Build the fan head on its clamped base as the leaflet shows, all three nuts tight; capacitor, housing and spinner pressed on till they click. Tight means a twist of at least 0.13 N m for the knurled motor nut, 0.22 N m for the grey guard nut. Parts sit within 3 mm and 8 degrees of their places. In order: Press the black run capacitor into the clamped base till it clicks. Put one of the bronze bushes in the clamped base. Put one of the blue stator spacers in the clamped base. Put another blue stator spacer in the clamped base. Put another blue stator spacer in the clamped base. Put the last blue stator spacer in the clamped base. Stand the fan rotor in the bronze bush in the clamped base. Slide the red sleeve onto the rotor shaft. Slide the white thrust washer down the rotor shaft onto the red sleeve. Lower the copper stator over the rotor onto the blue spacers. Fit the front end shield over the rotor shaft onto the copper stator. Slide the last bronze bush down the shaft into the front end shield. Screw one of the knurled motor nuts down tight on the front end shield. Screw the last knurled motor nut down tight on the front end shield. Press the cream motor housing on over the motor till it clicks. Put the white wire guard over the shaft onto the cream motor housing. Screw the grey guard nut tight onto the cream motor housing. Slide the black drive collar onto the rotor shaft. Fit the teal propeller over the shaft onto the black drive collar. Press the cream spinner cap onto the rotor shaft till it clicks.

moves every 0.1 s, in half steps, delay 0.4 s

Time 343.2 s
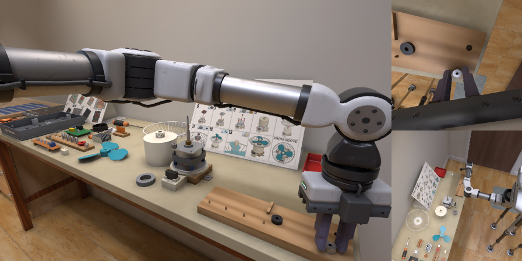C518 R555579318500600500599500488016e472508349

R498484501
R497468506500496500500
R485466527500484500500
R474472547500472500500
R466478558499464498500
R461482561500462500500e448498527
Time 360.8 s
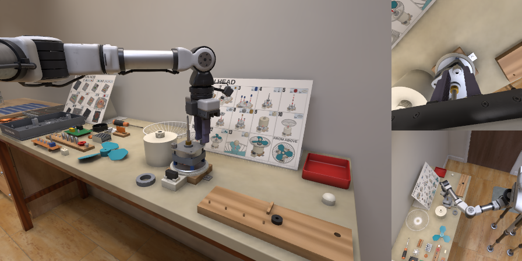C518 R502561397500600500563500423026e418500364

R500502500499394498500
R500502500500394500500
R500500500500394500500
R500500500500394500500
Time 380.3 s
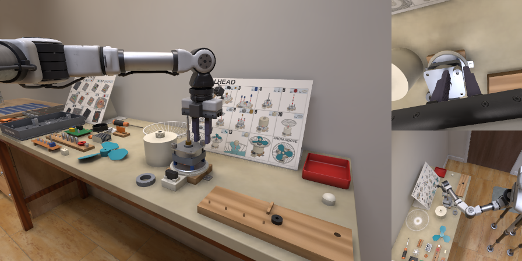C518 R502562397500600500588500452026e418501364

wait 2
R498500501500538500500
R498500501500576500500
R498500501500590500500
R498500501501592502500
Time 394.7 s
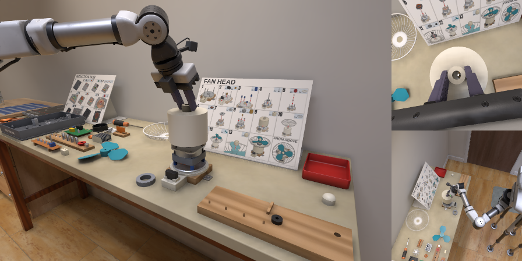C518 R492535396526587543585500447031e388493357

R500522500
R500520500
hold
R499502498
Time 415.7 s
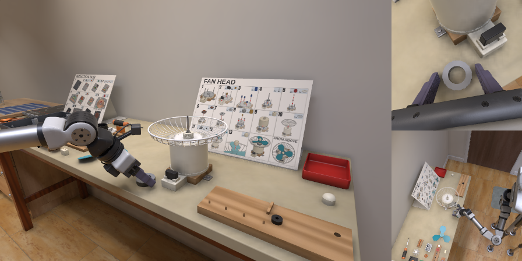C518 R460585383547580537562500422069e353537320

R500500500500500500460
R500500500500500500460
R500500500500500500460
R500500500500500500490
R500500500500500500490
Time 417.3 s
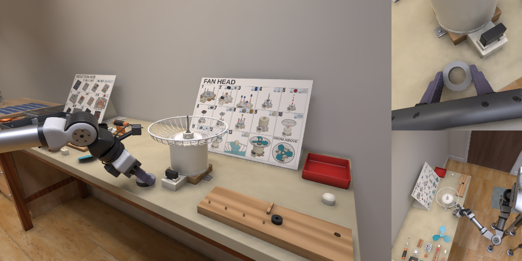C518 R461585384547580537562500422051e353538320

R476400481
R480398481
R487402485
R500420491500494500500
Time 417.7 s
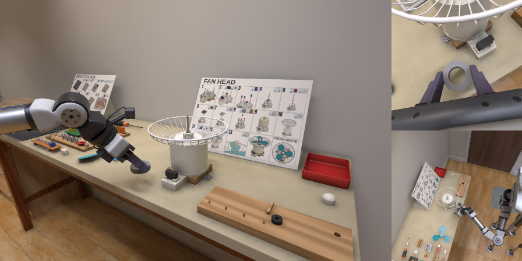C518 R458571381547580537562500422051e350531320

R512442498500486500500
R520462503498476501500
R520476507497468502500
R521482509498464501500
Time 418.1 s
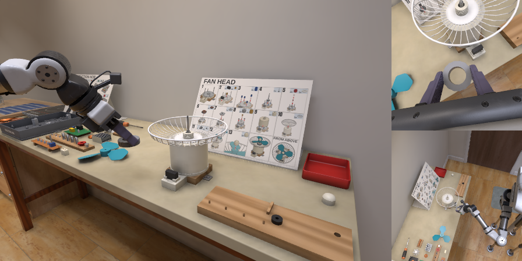C518 R454550378547580538562500422051e346519319

R523486508498462501500
R525488509498462501500
R528490509498464501500
R533492509498464501500
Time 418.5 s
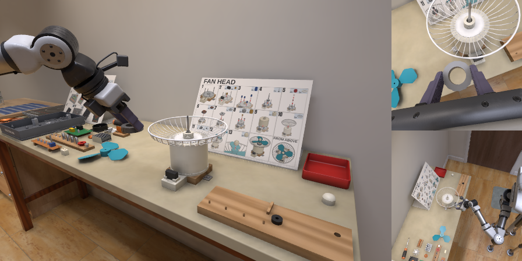C518 R458542378538581544576500435051e350512326

R534492511498464501500
R534492511498464501500
R533494509497462502500
R534494508497462502500
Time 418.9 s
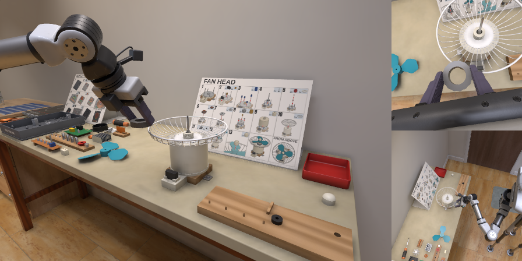C518 R463540380524582552591500458051e359507338

R534494508497464499500
R533492506497464499500e571466533
R533492506498464501500e569448528
R533492506498464501500e575442522
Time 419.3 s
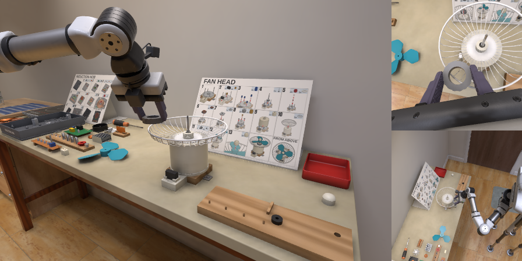C518 R471538382508583555599500485051e374502350

R535494505497464499500e569446516
R533494506497464499500e570446511
R533492506497464499500e568452507
R531492506497464499500e564456503
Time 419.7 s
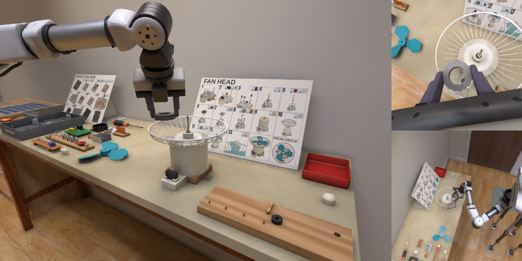C518 R478537384493584554599500512051e390494358

R528496505496464497500e557462500
R525496504498464497500e553476500
R525498504499464498500e555480499
R527500508497468499500e555478496
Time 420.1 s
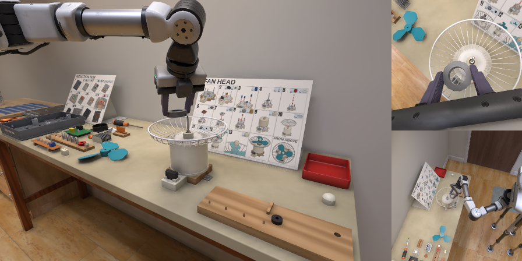C518 R485535385480585548592500538051e405483360

R531500510499474498500e551486497
R529504511499486498500
R524510514500496500500
R515508510
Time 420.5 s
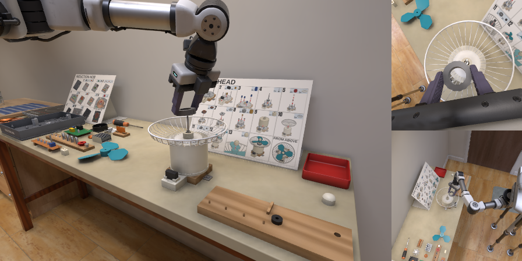C518 R491535386469586540579500561051e418477360

hold
R500500500
hold
R498500501
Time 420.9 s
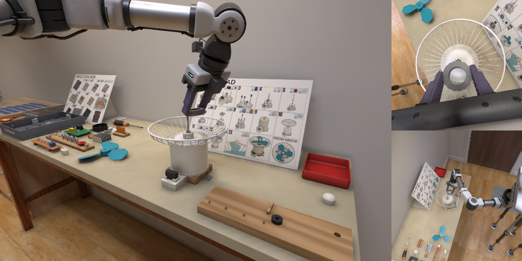C518 R496536389466587536573500569051e427476360

R491500509504500503500
R481500520508500507500
R473502529511500512500
R471506530511500512500
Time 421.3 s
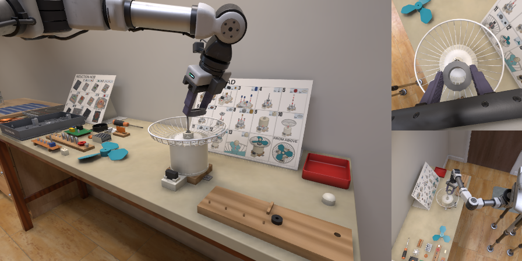C518 R496536389466587537573500568051e427477360

R480522521504500503500
R490538510494500494500
R496548505490500490500
R499546503490500490500
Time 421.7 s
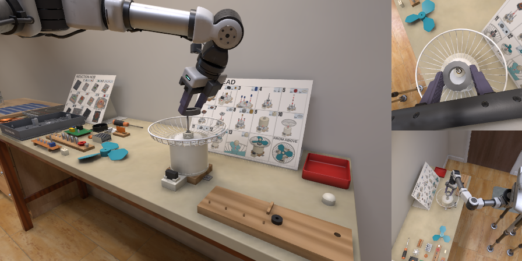C518 R492536394461582542573500568051e427476360

R498540501491500491500
R498530501493500495500
R500520500496500497500
R502514499499500498500
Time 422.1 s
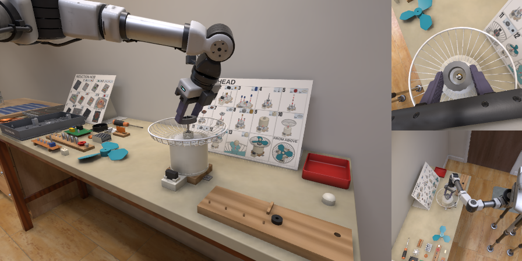C518 R490544396464585539573500568051e424479361

R503508496
R504504495
R504502495506500506500
R503504496511500512500
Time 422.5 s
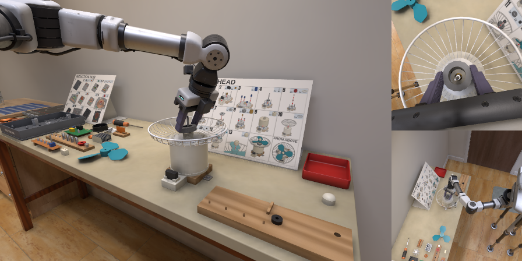C518 R490550396467588535573500569051e422483362

R502506499514500513500
R500506500513500511500
R500508500508500507500
R500510500
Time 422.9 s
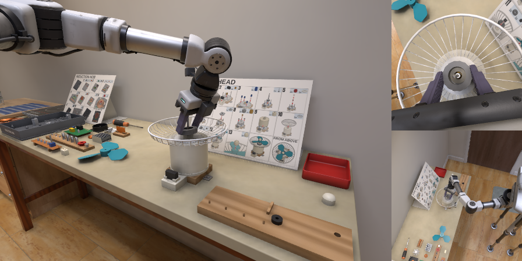C518 R490551396464586537573500569051e423484362

hold
R500504500
R500504500
hold
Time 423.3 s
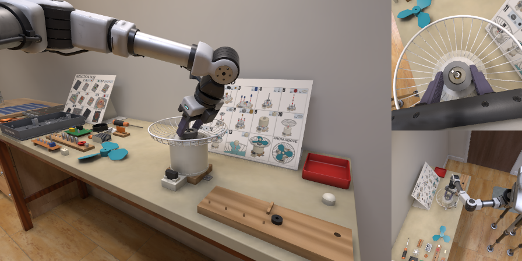C518 R490553396459580544573500569051e428483362

R500504500500500500515
hold
hold
hold
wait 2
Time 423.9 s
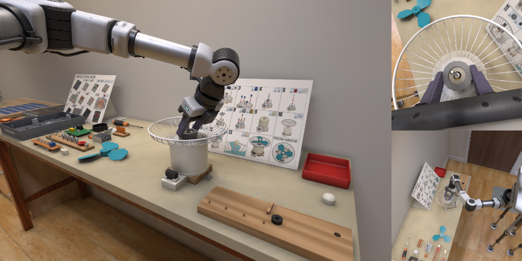C518 R490553396459580543573500569051e428484362

hold
R499500498495492496500
R499502498492484491500
R498504497488478486500
R498504497486474483500
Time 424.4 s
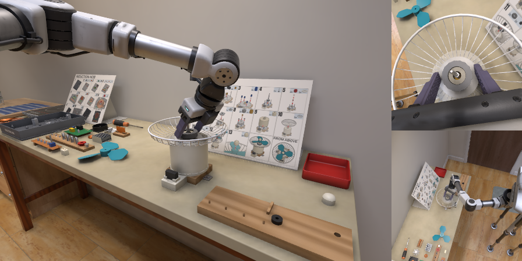C518 R490554396459580543573500569066e428484362

R498504497485470481500
R499504498487470480500
R501504497488470479500
R501504497488470479500
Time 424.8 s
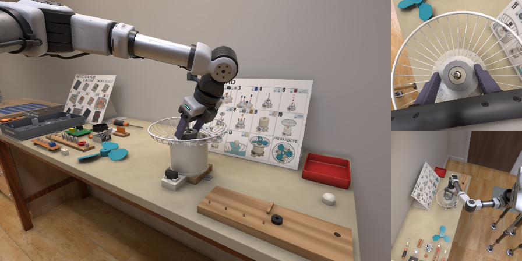C518 R490554395460585535566500576066e427486363

R502504499489470476500
R502504499492472477500
R502502499492472477500
R504502500492470477500
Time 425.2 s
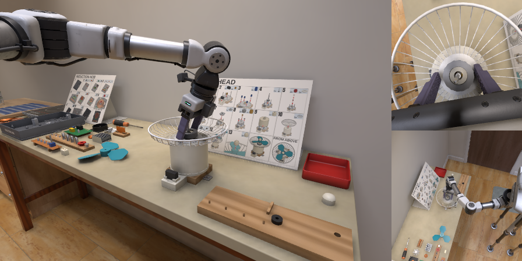C518 R490555395467593518547500588066e423489363

R504502503495470475500
R503502501496472477500
R503500501498476480500
R503500501498482485500
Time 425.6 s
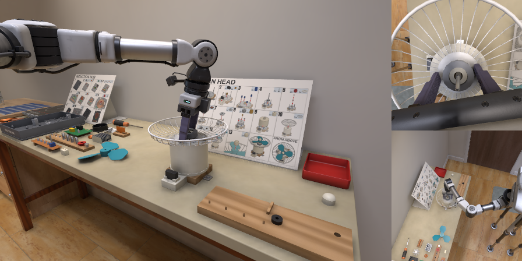C518 R491555394481598506527500596066e416493363

hold
hold
R500500500499500498500
hold
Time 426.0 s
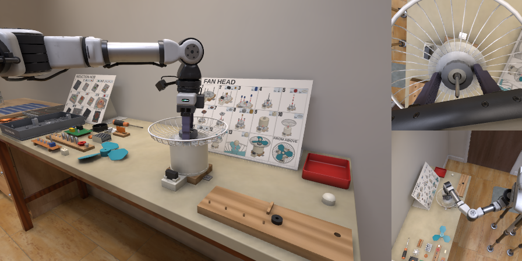C518 R491556395496600501507500600066e409497363

R500500500500500500481
hold
hold
hold
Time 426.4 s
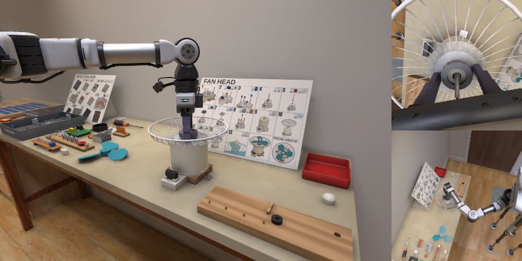C518 R491556395500600500503500600066e407498363

hold
hold
R500500500500508500500
R500500500500546500495
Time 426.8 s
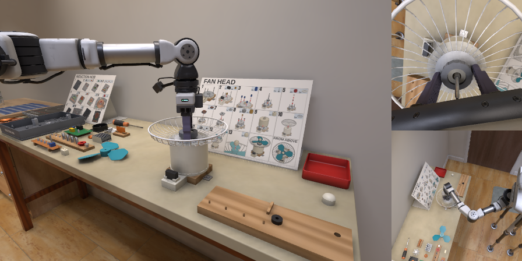C518 R491556395500600500503500600053e407498363

R500500500500586500500
R500498500500608500500e500506500
R500498500500612500500
R500498500500612500500
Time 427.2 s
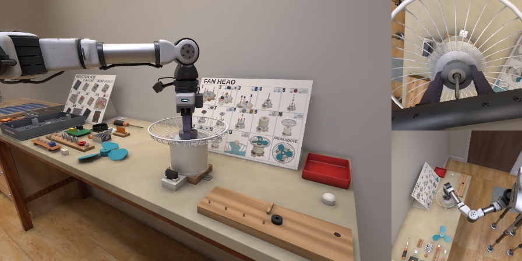C518 R491556395500600500505500600051e407498363

R500498500502612499500
R500500500502612499500
R500498500501610502500
R500500500501610502500
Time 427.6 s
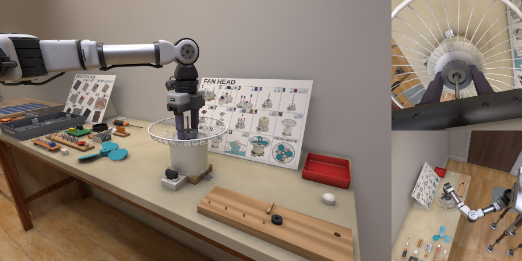C518 R491556395500600499569500572051e407499363

R500500500500612500500
R498500501500612500500e497506499
R500498500502612499500
R500498500502612499500
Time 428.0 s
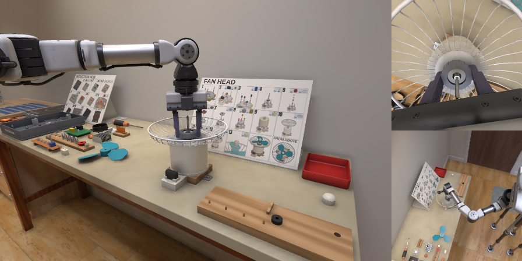C518 R491556395500600500600500498051e407499363

R500500500501612502500
R500502500501612502500
R500502500500612500500
R498502501500612500500
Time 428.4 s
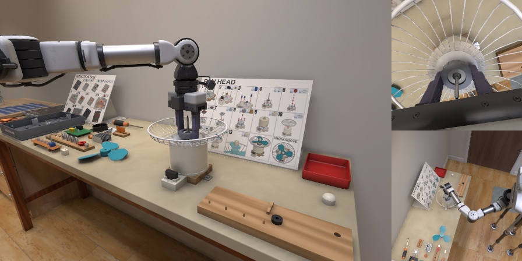C518 R491556395500600499566499425051e407500363

R498500501500612500500
R500500500501612502500
R500500500503612501500
R500500500500612500500
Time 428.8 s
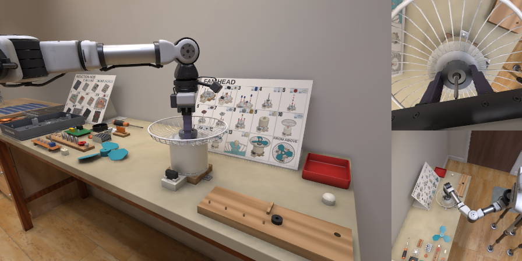C518 R491556395500600500490500401051e407500363

R500500500500612500500
R500500500500612500500
R500500500500612500500
R500500500500612500500
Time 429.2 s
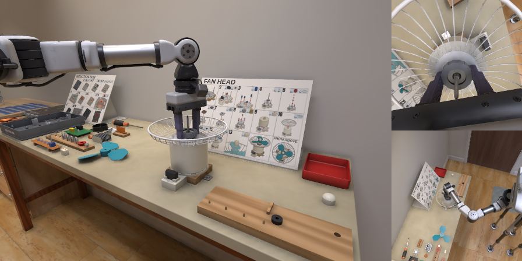C518 R491556394500600500420500440051e407500363

R500500500502612499500
R500500500500610500500
R501500502500604500514
R500500500500566500500
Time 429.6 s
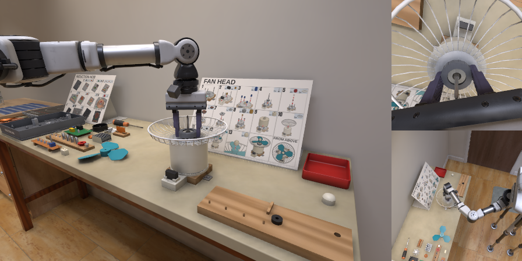C518 R491556395500600500402500518051e407500363

R500500500500524500500
hold
hold
hold
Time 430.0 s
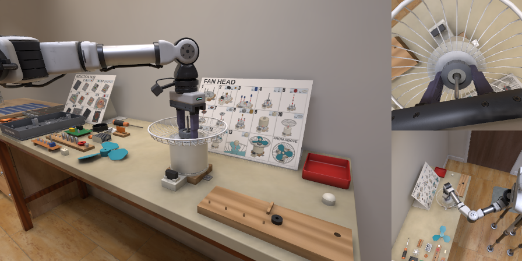C518 R491556395500600500445500583051e407500363

R500500500502494499500e501510502
R500500500500456500500e501510502
R500500500500416500500
R500502500500398500500
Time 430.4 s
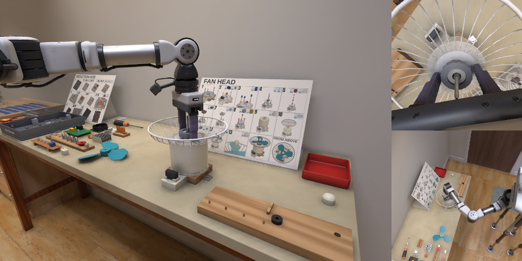C518 R491556395500600500454500589065e407500363

R502500499500394500500
R500500500499394498500
R500500500499394498500
R500500500500394500500
